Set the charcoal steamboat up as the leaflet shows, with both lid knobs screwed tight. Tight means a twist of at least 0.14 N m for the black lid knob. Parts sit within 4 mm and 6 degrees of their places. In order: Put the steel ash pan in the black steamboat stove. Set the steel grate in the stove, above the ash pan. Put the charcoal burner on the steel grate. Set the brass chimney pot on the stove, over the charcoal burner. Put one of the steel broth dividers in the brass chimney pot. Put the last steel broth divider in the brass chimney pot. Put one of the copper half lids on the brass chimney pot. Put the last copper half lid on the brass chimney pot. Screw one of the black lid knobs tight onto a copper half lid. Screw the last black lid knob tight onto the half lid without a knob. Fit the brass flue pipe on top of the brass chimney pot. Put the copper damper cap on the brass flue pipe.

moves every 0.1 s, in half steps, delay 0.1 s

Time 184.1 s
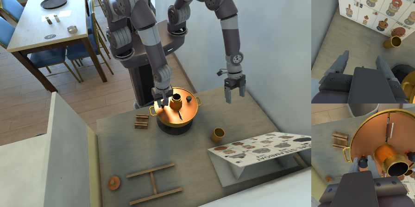C556 R503672366499600500595501531027e481556396 L604676373522587455410500456083e566574435

R498500505
R499504503
hold
hold
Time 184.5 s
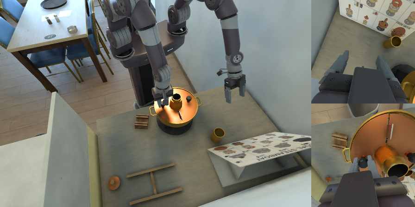C556 R504673367500600500595500531027e481557395 L604676373522587455410500456083e566574435

hold
R498498501500546500500
R498498501499592498500
R498500501499608498500
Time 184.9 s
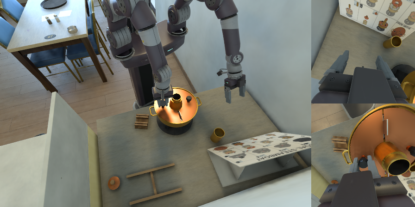C556 R504673366500600500600500497027e481557395 L604676373522587455410500456083e566574435

R498498501500608500500
R498498501500608500500
R498498501499610498500
R498498501499612498500
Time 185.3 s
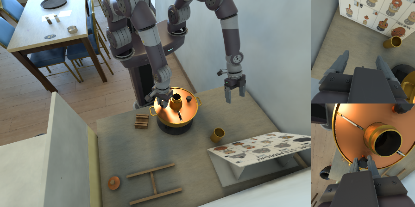C556 R504673366500600500566500424027e481557395 L604676373522587455410500456083e566574435

R498500501500610500500
R498500501500610500500
R498500501498610501500
R498500501497608499500
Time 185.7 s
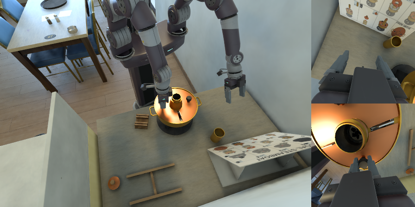C556 R503673366499600500488500401027e481557395 L604676373522587455410500456083e566574435

R499500503497610499500
R499500503499610498500
R498500501500610500500
R498500501500610500500
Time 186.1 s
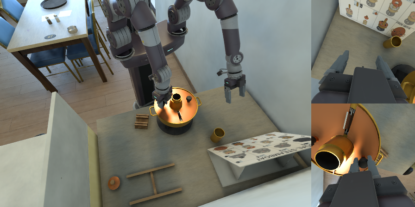C556 R503673366499600501418500443027e481557395 L604676373522587455410500456083e566574435

R499500503497610499500
R499500503499610498500
R499500503500608500500
R500500500500610500500
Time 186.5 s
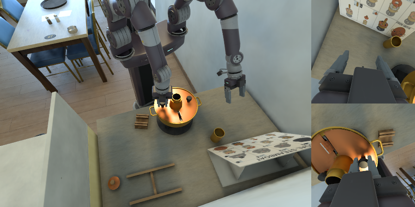C556 R503673367499600500406499533027e481557395 L604676373522587455410500456083e566574435

R500500500499610498500
R500500500499610498500
R501500502499610498500
R501500502499608498500
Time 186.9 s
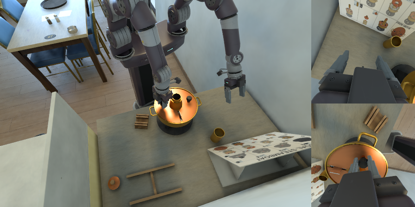C556 R503673367499600501451499587027e481557395 L604676373522587455410500456083e566574435

R500500500499610498500
R500500500497610499500
R500500500497596499513
R498500501500520500500
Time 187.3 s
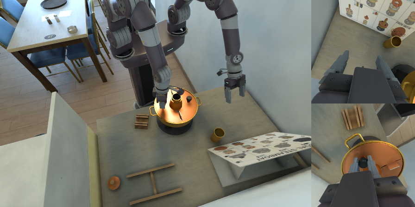C556 R504673366500600500529500596041e481557395 L604676373522587455410500456083e566574435

R498498501500438500500
R498498501500400500500
R498498501500394500500
R498498501500394500500
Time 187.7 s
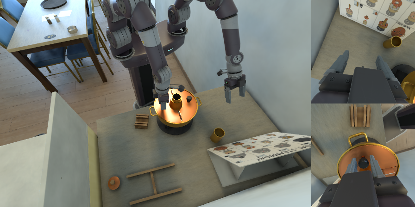C556 R503673366499600501459499591040e481557395 L604676373522587455410500456083e566574435

R499498503500394500500
R499498503500396500500
R498498501500396500500
R498498501500394500500
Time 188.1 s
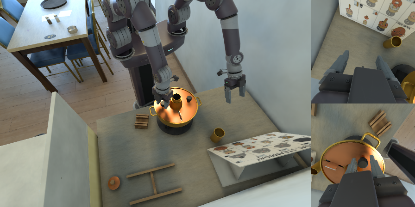C556 R503673366499600500406499534040e481557395 L604676373522587455410500456083e566574435

R498500501500392500500
R498500501500392500500
R498498501500396500500
R498498501500394500500
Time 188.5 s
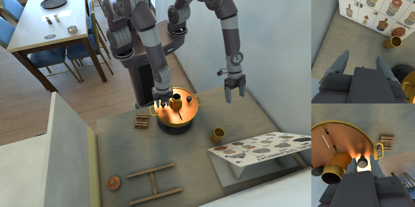C556 R503673366500600500410500456040e481557395 L604676373522587455410500456083e566574435

R499498503501394502500
R499498503501394502500
R498498501500394500500
R498500501500396500500
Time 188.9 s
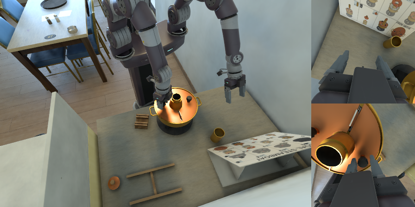C556 R503673366499600500470500405040e481557395 L604676373522587455410500456083e566574435

R498500501500396500500
R498498501500394500500
R499498503500394500500
R499498503500394500500
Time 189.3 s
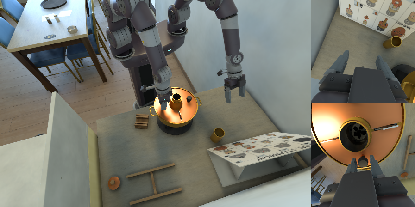C556 R504673366500600500548500412040e481557395 L604676373522587455410500456083e566574435

R498498501498394501500
R498498501498394501500
R497498504500394500500
R499498503500394500500
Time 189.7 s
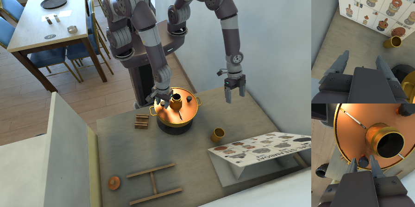C556 R503673366500600500594500465040e481557395 L604676373522587455410500456083e566574435

R498500501500410500460
R498500501500486500500
R498498501500568500500
R498500501500604500500
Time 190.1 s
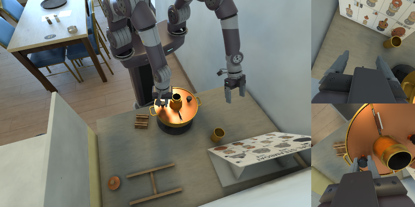C556 R503673366500600500594500467027e481557395 L604676373522587455410500456083e566574435

R498500501500608500500
R499500503499612498500
R499500503499612498500
R498500501500610500500
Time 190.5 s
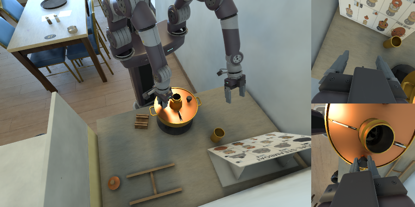C556 R503673366499600500539500408027e481557395 L604676373522587455410500456083e566574435

R498500501499608498500
R498500501499612498500
R498500501499612498500
R498500501497610499500
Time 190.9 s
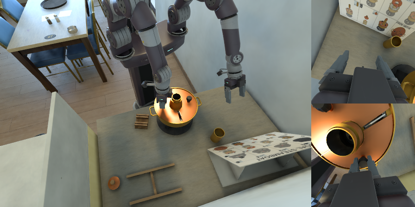C556 R503673366499600500457500410027e481557395 L604676373522587455410500456083e566574435

R498500501500610500500
R498500501500610500500
R498500501498610501500
R498500501500608500500
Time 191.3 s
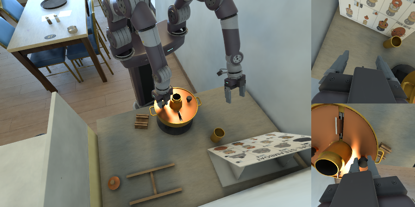C556 R503673366499600501408499461027e481557395 L604676373522587455410500456083e566574435

R498500501499610498500
R498500501498610501500
R498500501500612500500
R500500500499612498500
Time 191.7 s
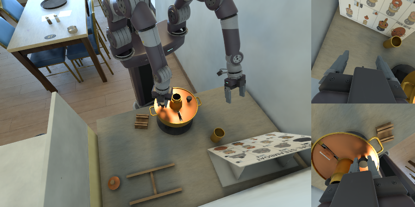C556 R503673366500600501415499552027e481557395 L604676373522587455410500456083e566574435

R500500500498610501500
R498500501500610500500
R498500501499610498500
R498500501497610499500
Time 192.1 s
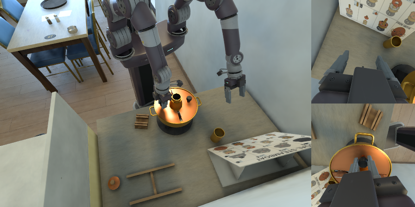C556 R503673366500600501472499596027e481557395 L604676373522587455410500456083e566574435

R499500503499608498500
R499500503499610498500
R498500501498602501500
R498500501498562501500
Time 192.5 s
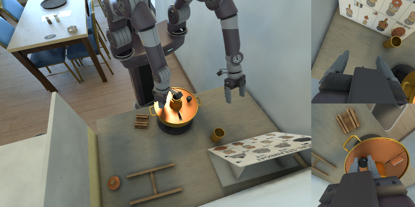C556 R503673366500600501550500587027e481557395 L604676373522587455410500456083e566574435

hold
R499500503498504501500
hold
hold
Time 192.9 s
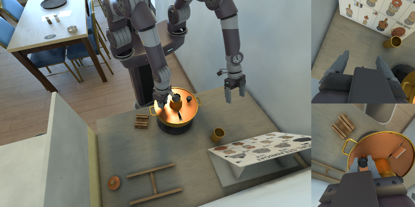C556 R503673367500600500559500581027e481557395 L604676373522587455410500456083e566574435

R498500501500452500513
R498500501500406500500
R500498500498390501500
R498498501498388501500
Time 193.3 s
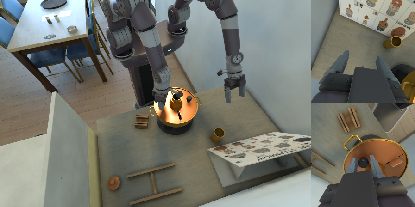C556 R503674366500600500496500600040e481557395 L604676373522587455410500456083e566574435

R498498501500392500500
R498498501500392500500
R498498501500390500500
R499498503501392502500
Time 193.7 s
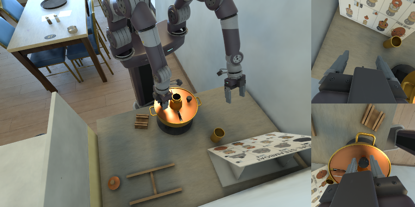C556 R503673366500600500431500572040e481557395 L604676373522587455410500456083e566574435

R499498503501390502500
R498500501500390500500
R498500501500390500500
R498498501500390500500
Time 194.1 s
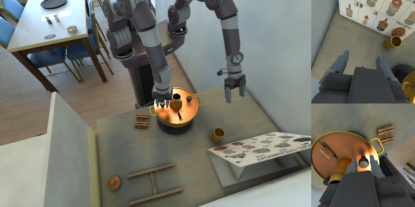C556 R503674366499600500401499486040e481557395 L604676373522587455410500456083e566574435

R499498503501392502500
R499498503501390502500
R498498501500388500500
R498500501500390500500
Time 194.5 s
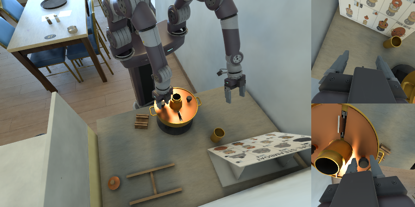C556 R504673366499600500436500423040e481557395 L604676373522587455410500456083e566574435

R498500501500392500500
R498498501500390500500
R496498502501390502500
R499498503501392502500
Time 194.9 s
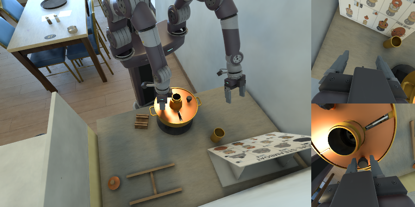C556 R503673366499600500524501403040e481557395 L604676373522587455410500456083e566574435

R499498503500392500500
R498500501500390500500
R498500501500388500500
R498498501500390500500
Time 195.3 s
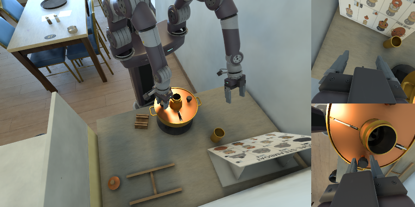C556 R503674366499600500582501443040e481557395 L604676373522587455410500456083e566574435

R499498503500390500500
R499498503500406500460
R498498501499482498500
R498498501499566498500
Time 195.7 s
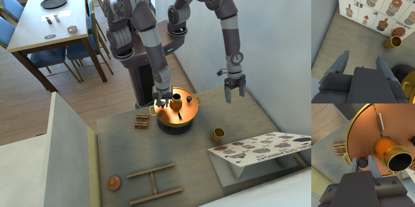C556 R503674366500600500600500494027e481557395 L604676373522587455410500456083e566574435

R498498501500604500500
R498500501500610500500
R499498503499612498500
R499498503499610498500
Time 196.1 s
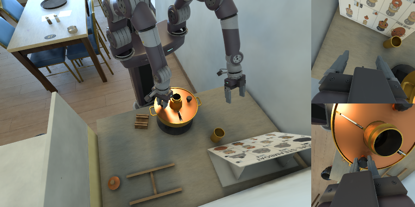C556 R503673366500600500556500417027e481557395 L604676373522587455410500456083e566574435

R498500501500610500500
R500500500500610500500
R500498500498610501500
R498498501498610501500
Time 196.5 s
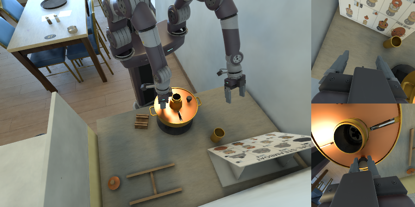C556 R503674366499600501476500403027e481557395 L604676373522587455410500456083e566574435

R498500501497610499500
R498500501497610499500
R498500501497608499500
R498500501498608501500
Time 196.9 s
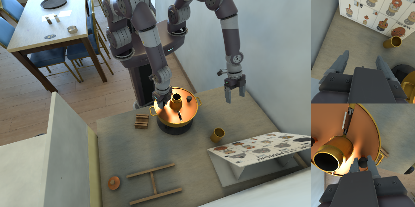C556 R503674366499600500412500453027e481557395 L604676373522587455410500456083e566574435

R498498501500610500500
R498500501500610500500
R498500501500612500500
R499500503500610500500
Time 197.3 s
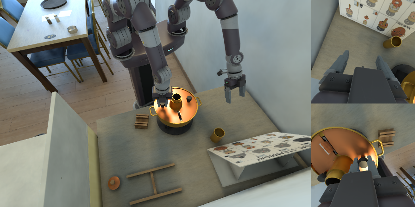C556 R503674366500600501406499534027e481557395 L604676373522587455410500456083e566574435

R499500503498610501500
R498500501500610500500
R498500501499610498500
R498500501499612498500
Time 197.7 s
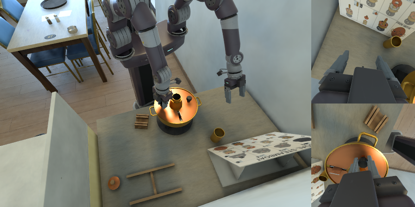C556 R503674366500600501463499593027e481557395 L604676373522587455410500456083e566574435

R499500503500608500500
R498500501500610500500
R498500501499610498500
R498500501498594501513
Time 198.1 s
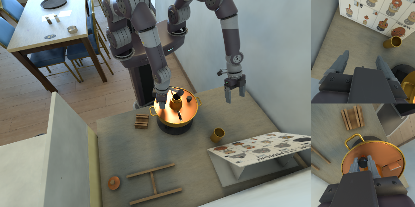C556 R503674366500600501542500591027e481557395 L604676373522587455410500456083e566574435

R499500503498516501500
R499500503500434500500
R498498501500396500500
R498498501500390500500
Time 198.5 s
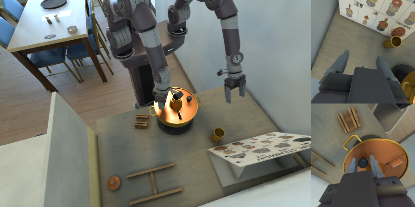C556 R503674366499600500508500600040e481557395 L604676373522587455410500456083e566574435

R498498501500390500500
R498498501500390500500
R498498501500392500500
R499498503500390500500
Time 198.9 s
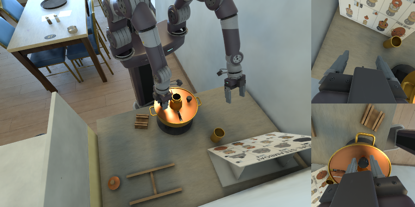C556 R503674366500600500431500573040e481557395 L604676373522587455410500456083e566574435

R499498503500390500500
R498498501501392502500
R498498501501390502500
R498500501500390500500
